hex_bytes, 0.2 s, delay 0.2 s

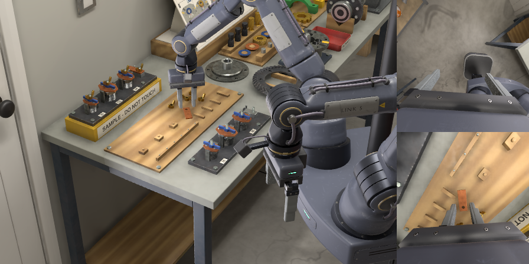R -54 1164 1811, 0 100 0, -99 0 -17, 32. L 156 901 1040, 0 100 0, -21 0 98, 110. Base. Camera 1210, -1 58 82, 100 1 0

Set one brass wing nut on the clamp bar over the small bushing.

7BA84B75880280091BC1B800800800800800800000800800800
